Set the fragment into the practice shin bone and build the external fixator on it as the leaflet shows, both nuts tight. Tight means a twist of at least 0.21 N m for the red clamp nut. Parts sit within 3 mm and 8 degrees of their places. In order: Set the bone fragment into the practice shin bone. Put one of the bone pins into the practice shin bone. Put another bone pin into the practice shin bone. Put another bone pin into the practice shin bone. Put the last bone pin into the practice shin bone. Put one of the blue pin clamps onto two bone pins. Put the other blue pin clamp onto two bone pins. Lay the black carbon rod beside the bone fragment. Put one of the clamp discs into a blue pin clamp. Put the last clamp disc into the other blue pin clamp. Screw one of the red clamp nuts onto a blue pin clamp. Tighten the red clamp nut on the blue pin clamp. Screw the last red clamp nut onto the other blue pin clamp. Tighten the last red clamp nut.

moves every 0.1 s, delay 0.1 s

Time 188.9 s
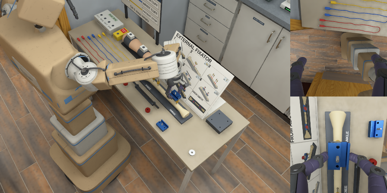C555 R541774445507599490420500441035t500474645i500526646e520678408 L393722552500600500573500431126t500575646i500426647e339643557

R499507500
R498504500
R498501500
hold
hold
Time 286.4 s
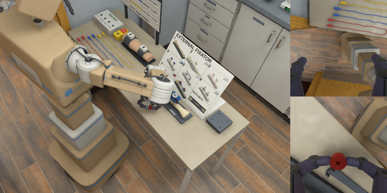C555 R508796438500600500402500519022t500479629i500519629e516695395 L385722561500600500576500435126t500575646i500426647e331643564

R506484501
R507483501500499500500
R508482501500493500500
R508481502500486500500
R508481502500478500500
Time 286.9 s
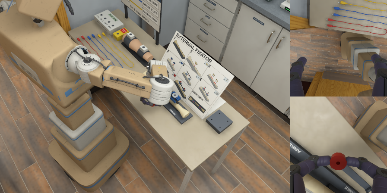C555 R512787439500600500400500508022t500479629i500519629e515692392 L385722561500600500576500435126t500575646i500426647e331643564

R507482501500471499500
R508482501500465499500e500492500
R507482501499462500500e501490502
R508482501499459500500e501491503
R508482502500456500500
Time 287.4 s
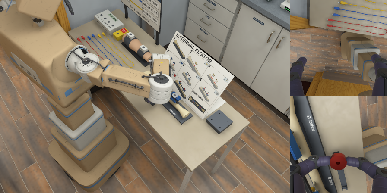C555 R517778440500600500416500446022t500479629i500519629e515688391 L385722561500600500576500435126t500575646i500426647e331643564

R509483502500455500500
R511484502500455499500
R513485502500455499500
R513487502499456500500
R515489503499458500500
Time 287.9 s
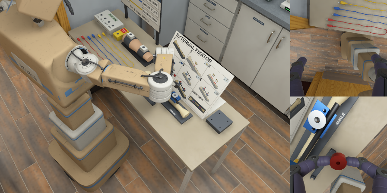C555 R523770441500600500483500401022t500479629i500519629e515685392 L385722561500600500576500435126t500575646i500426647e331643564

R516491503500460499500e502493507
R516494503500464499500
R515495502500469500500
R513497502500477500500
R512498502500484499500
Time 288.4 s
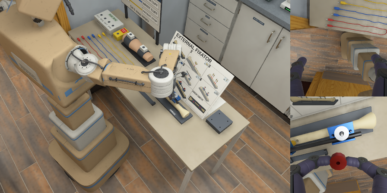C555 R532768442500600500540500408022t500479629i500519629e516683395 L385722561500600500576500435126t500575646i500426647e331643564

R511498501500491499500
R509498501
R507498501
R505498501
R503498501
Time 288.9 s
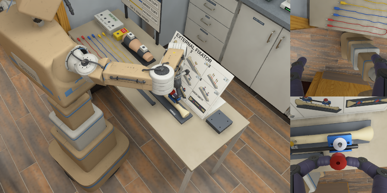C555 R537768443500600500550500414022t500479629i500519629e516683397 L385722561500600500576500435126t500575646i500426647e331643564

R501499501
R500499500
hold
hold
hold
R502500501502500499500
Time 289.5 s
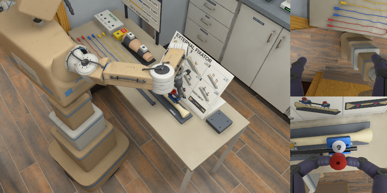C555 R538768443500600500550500414022t500479629i500519629e517683398 L385722561500600500576500435126t500575646i500426647e331643564

R505503502504500498500
R505505502
R503506502
R501505501
R500503500
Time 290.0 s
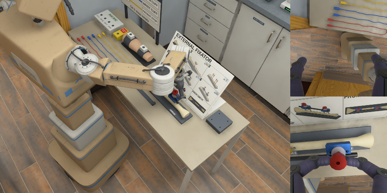C555 R541771445502600503550502414022t500479629i500519629e517684398 L385721561500600500576500435126t500575646i500426647e331643564

R499501500
R498501500
R498502500
R498502500
R499501500
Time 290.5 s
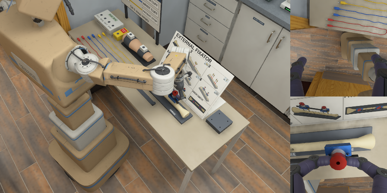C555 R541773445502600503550502414022t500479629i500519629e517685398 L385722561500600500576500435126t500575646i500426647e331643564

R498501499
R498500499
hold
hold
R499499500500524501500
R498499500501549502500
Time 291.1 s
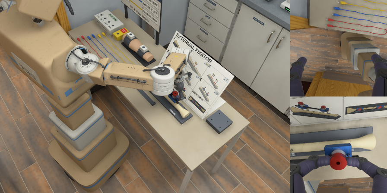C555 R541774445502600503550502414022t500480629i500519629e517685398 L385722561500600500576500435126t500575646i500426647e331643564

R498499500501559502500e500501504
R498499499500559501500
R498499500500559501500
R498499500501559502500
R499499500501560502500
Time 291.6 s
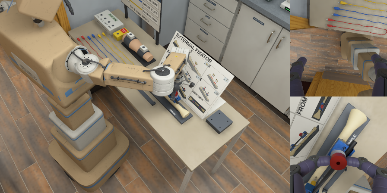C555 R541774445502600502454503411022t500480629i500519629e517686398 L385721561500600500576500435126t500575646i500426647e331644564

R499499500500559502500e501498506
R498499500500560501500
R498499500500559501500e501498503
R498499500500560501500
R498498500500559501500e501498504
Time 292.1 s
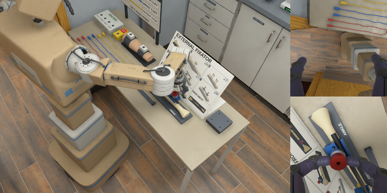C555 R541774445501600502401501511022t500480628i500519629e517686399 L385722561500600500576500435126t500575646i500426647e331643564

R498499501501560501500
R499499501501560501500
R499498500500559501500e501500504
R499498500500559501500e501495505
R499499501500560501500
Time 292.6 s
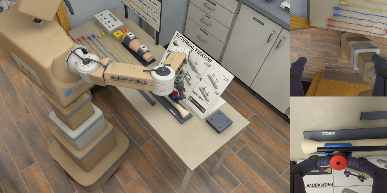C555 R541774445501600501455500589022t500480628i500519629e517687400 L385722561500600500576500435126t500575646i500426647e331643564

R499499500501559501500
R499498500501559501500e500498502
R499498499500560501500
R499499500500560501500
R499499500500558500500
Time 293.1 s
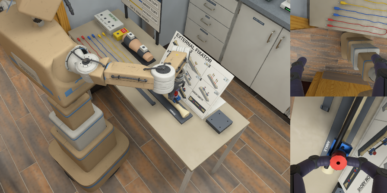C555 R541774445500600501561499580022t500480629i500519629e517686401 L385721561500600500576500435126t500575646i500426647e331643564

R499498499499559500500e501501503
R499499499499556500500
R499499500500535500500
R498498500500513500500
R498498500500502500500
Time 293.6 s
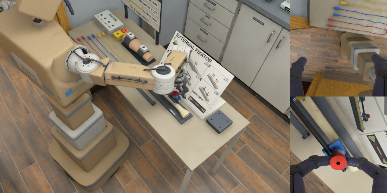C555 R541774445500600500600500496022t500480629i500519629e518687401 L385722561500600500576500435126t500575646i500426647e331643564

hold
Rt500510495i500484493
Rt500504498i500494498
Rt500499500i500501500
Rt500497500i500503500
R499499499t500496501i500503500
Rt500497500
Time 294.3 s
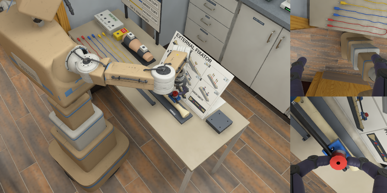C555 R541774445500600500600500496028t500477629i500521630e518687401 L385722561500600500576500435126t500575646i500426647e331643564

hold
Ri500502500
R498498500
Rt500500501
R498498500500496500500t500498501i500503501
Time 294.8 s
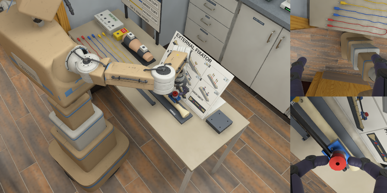C555 R541774445500600500600500496033t500475629i500524630e518687401 L385722561500600500576500435126t500575646i500426647e331643564

R498498500500476500500
R498499500500454500500
R498499500500443500500i500501500e501495502
R498498500500441500500
R499497500500440500500
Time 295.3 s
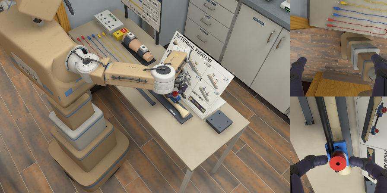C555 R541774445500600500586500551037t500473630i500526631e518686401 L385722561500600500576500435126t500575646i500426647e331643564

R499498500500440500500
R499499500500441500500e501494502
R498499499500441500500
R498498499500441500500
R498498499500440500500
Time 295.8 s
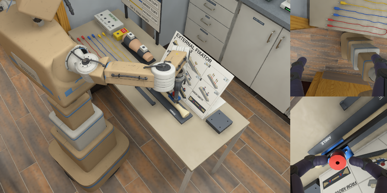C555 R541774445500600500483500598037t500473630i500527631e518684402 L385722561500600500576500435126t500575646i500426647e331643564

R498498499500440500500e500495503
R499498500500439500500
R499498500500441500500
R499498499500440500500
R498498499500440499500
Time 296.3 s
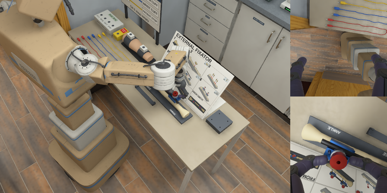C555 R541774445499600500408500539037t500473630i500527631e517682402 L385721561500600500576500435126t500575646i500426647e331643564

R498498499500441499500
R499498500500440500500
R499498500500440500500
R499499500500440500500
R499499500500441500500
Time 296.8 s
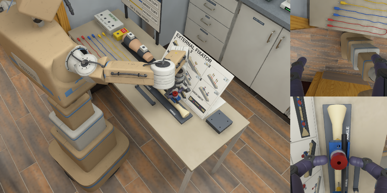C555 R541774445500600500425500434037t500473630i500527631e517681402 L385722561500600500576500435126t500575646i500426647e331643564

R499498500500441500500
R499498500500441500500e501505501
R499498500500441500500
R499499499500440500500
R499498500501439500500
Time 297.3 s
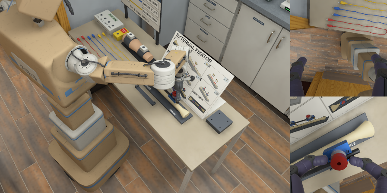C555 R541774445500600500535500406037t500473630i500527631e517681403 L385722561500600500576500435126t500575646i500426647e331643564

R498498500501444500500e500495504
R498498500500465500500
hold
hold
hold
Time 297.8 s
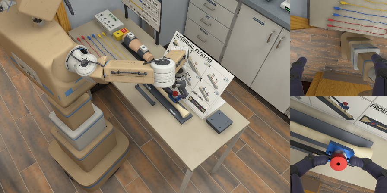C555 R541774445500600500584500446037t500473630i500527631e517680403 L385722561500600500576500435126t500575646i500426647e331643564

R498497499500499499500
R497496498500497499500t500506500i500495500
hold
Ri500495500
Rt500502500i500495500
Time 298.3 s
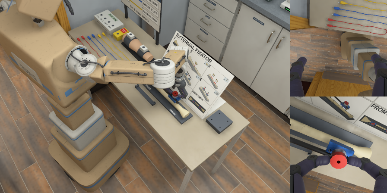C555 R541774444500600500586500449028t500478630i500523631e517680402 L385722561500600500576500435126t500575646i500426647e331643564

Rt500497500i500495500
Rt500500499i500495498
Rt500506496i500488493
Rt500513493i500482488
R498498500500504500500t500514493i500481489
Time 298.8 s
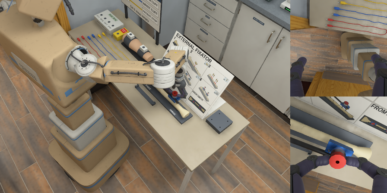C555 R541774445500600500586500448024t500478629i500518629e517680402 L385722561500600500576500435126t500575646i500426647e331643564

R498498500500524500500t500515493i500480489
R499498500500546500500t500514494i500480490
R499498499500557500500
R499498499500559500500i500479489
R499498500500560499500e500500501
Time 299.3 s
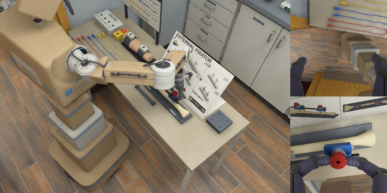C555 R541774445500600500525500403022t500479629i500518630e517682402 L385722561500600500576500435126t500575646i500426647e331643564

R498498500500561499500
R498498500500560500500
R499498500500560500500
R499498500500560500500
R498498499500559500500
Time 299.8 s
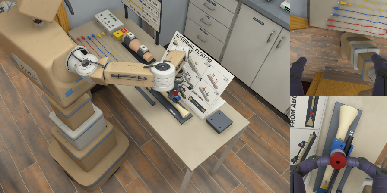C555 R541774445500600500424500436022t500479629i500518630e517684401 L385721561500600500576500435126t500575646i500426647e331644564

R498498500500559500500e501501503
R498498500500559500500
R498498500500559500500
R498498500500560500500
R499498500500561500500e500499505
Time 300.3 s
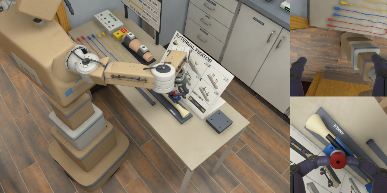C555 R541774445500600500404500528022t500479629i500518630e517685401 L385722561500600500576500435126t500575646i500426647e331643564

R499498500500559500500
R499498500500559500500
R499498500500560500500e501501502
R499498500500558500500e501496502
R498498500501559500500
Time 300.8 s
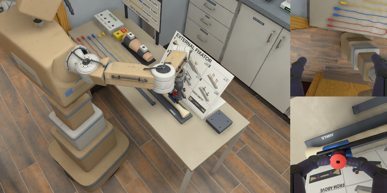C555 R541774445500600500493500600022t500479629i500518630e518685401 L385721561500600500576500435126t500575646i500426647e331643564

R498498500500559500500
R499498499500558500500e500501502
R499498499500560500500e500496503
R498498499500561500500
R498498500500559500500
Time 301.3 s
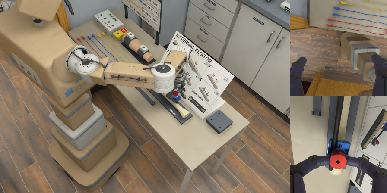C555 R541774445500600500587500550022t500479629i500518630e517685401 L385721561500600500576500435126t500575646i500426647e331644564

R499498500500555500500
R499498499500534500500
R498498499500512499500
R498498500
hold
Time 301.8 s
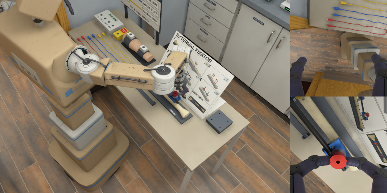C555 R541774445500600500600500499022t500479629i500518630e517687400 L385722561500600500576500435126t500575646i500426647e331644564

hold
hold
hold
R498497500
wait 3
Rt500507496i500489495
Rt500499500i500499500
Rt500498500i500502500
Rt500496500i500504500
Rt500496500
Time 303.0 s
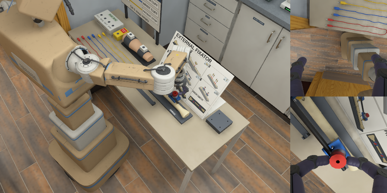C555 R541774445500600500600500500028t500476630i500521630e517687401 L385722561500600500576500435126t500575646i500426647e331644564

hold
Rt500499500i500503500
hold
Rt500501500
hold
R498498500500487500500t500499500i500502500e500496505
R498498500500463500500
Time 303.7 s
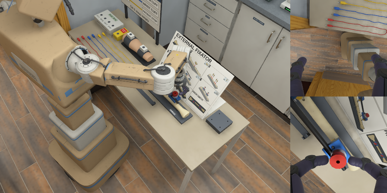C555 R541774445500600500600500500034t500474630i500525630e517687401 L385722561500600500576500435126t500575646i500426647e331644564

R499498501500447500500
R499499500500442500500
R499499500500441500500e501496503
R498498500500440500500
R498498501500440500500
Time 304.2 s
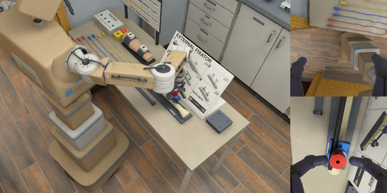C555 R541774445500600500562500578037t500473630i500527631e517685401 L385721561500600500576500435126t500575646i500426647e331643564

R498499500500440500500e500493504
R498498500500440500500
R498497500500440500500
R498498500500441500500
R498499499500440500500
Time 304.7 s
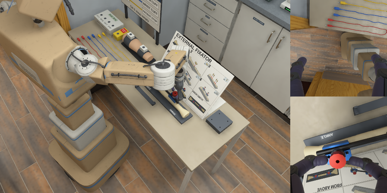C555 R541774445499600500458500591037t500473630i500527631e517682402 L385721561500600500576500435126t500575646i500426647e331644564

R498498499500441499500
R498498500500441499500
R498498499500440500500
R498498499500441500500
R499498500500440500500
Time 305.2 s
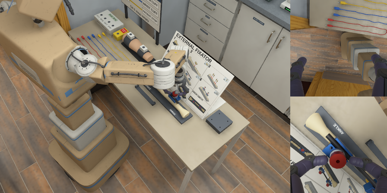C555 R541774445500600500400500503037t500473630i500527631e517681402 L385722561500600500576500435126t500575646i500426647e331644564

R499498500500441499500
R498498499500442499500
R498499498500440500500e501503500
R499498499500440500500
R499499499500441500500
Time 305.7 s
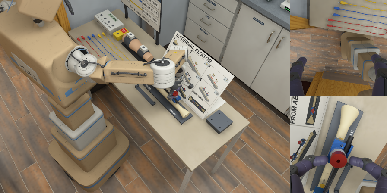C555 R541773445500600500454500411037t500473630i500527631e517681402 L385721561500600500576500435126t500575646i500426647e331643564

R499499500500440500500
R499498500500440500500e500502500
R499498499500441500500
R499498499500440500500
R499497500501453500500
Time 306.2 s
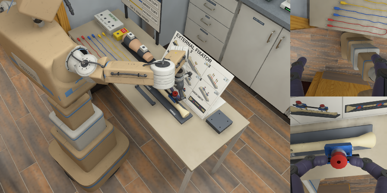C555 R541774445500600500558500418037t500473630i500527631e517681402 L385722561500600500576500435126t500575646i500426647e331644564

R499498500500478500500
hold
hold
hold
R498499500500499500500
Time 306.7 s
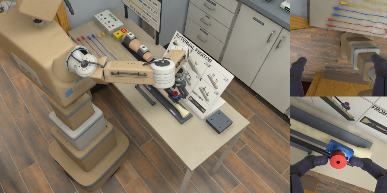C555 R541774445500600500586500450037t500473630i500527631e517680402 L385722561500600500576500435126t500575646i500426647e331644564

Rt500506500i500495500
hold
Ri500495500
Ri500495500
Rt500497500i500499500
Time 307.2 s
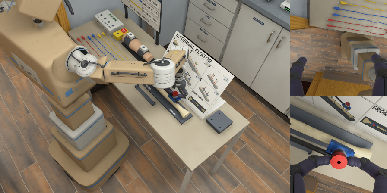C555 R541774445500600500587500451027t500478630i500522631e517680403 L385722561500600500576500435126t500575646i500426647e331644564

Rt500502498i500492496
Rt500509495i500484491
Rt500513493i500479487
R498498499501503499500t500512494i500481489
R498498499500524499500t500514494i500480490
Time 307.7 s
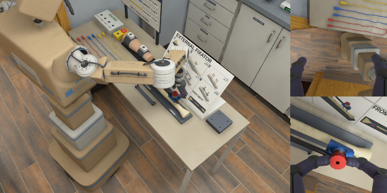C555 R541774445500600500586500449023t500479628i500518628e517681402 L385722561500600500576500435126t500575646i500426647e331644564

R498498500500547500500
R499498500500558500500
R499498500500559500500i500479489e501502502
R498498500500560500500
R498498500500559500500
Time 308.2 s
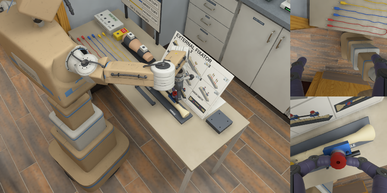C555 R541774445500600500505500400022t500479629i500519630e517682402 L385721561500600500576500435126t500575646i500426647e331643564

R498498499500560500500
R498498499499559500500
R499498500499560500500e501500505
R498498501500560500500
R498498500500561500500
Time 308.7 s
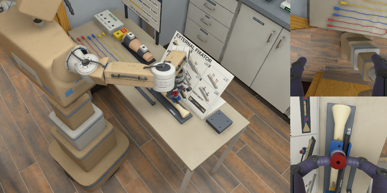C555 R541774445500600500418500443022t500479629i500518630e517684401 L385722561500600500576500435126t500575646i500426647e331644564

R498499500500560500500
R499498500500560500500
R499498500500559500500e500498505
R498498500499560500500
R498498500500560500500
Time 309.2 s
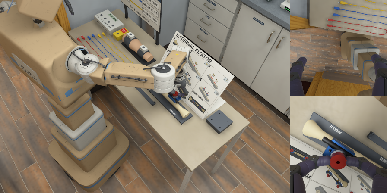C555 R541774445500600500412500547022t500479629i500518630e517685401 L385722561500600500576500435126t500575646i500426647e331644564

R499499500500561500500e501501502
R499498500500559500500e501496502
R499498500500560500500
R499498500500560500500
R499498499500560500500e500501502
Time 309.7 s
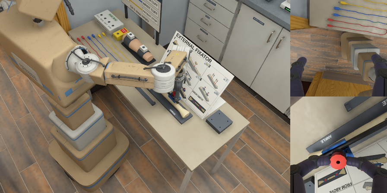C555 R541774445500600500515500599022t500479629i500518630e518686401 L385722561500600500576500435126t500575646i500426647e331643564

R498498499500560500500e500497502
R498498500500559500500
R499498500500559500500
R499498499500560500500e501502499
R498499499500556499500
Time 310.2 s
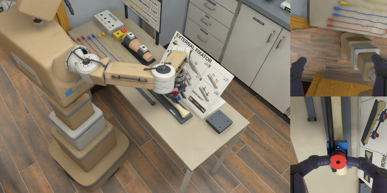C555 R541774445499600500591501541022t500479629i500518630e518686401 L385721561500600500576500435126t500575646i500426647e331643564

R498498499500535499500
R498498499500513500500
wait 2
Rt500511495i500484492
Rt500504498i500494498
Rt500499500i500501500
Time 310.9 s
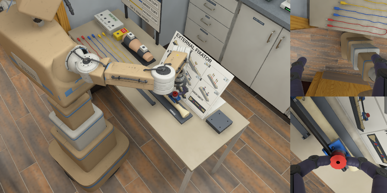C555 R541774445500600500600500500025t500478630i500520630e517687401 L385722561500600500576500435126t500575646i500426647e331643564

Rt500497500i500503500
Rt500495500i500504500
hold
Rt500498500
Ri500502500
R499498500500496500500t500499500i500503500
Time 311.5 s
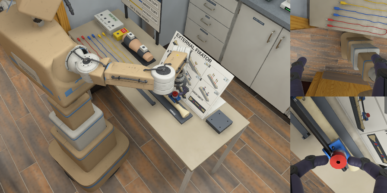C555 R541774445500600500600500500033t500474630i500523630e517687401 L385722561500600500576500435126t500575646i500426647e331643564

R499498500500476500500
R498498501500454500500
R498498501500442500500e501495503
R498498500500441500500
R498498500500440500500
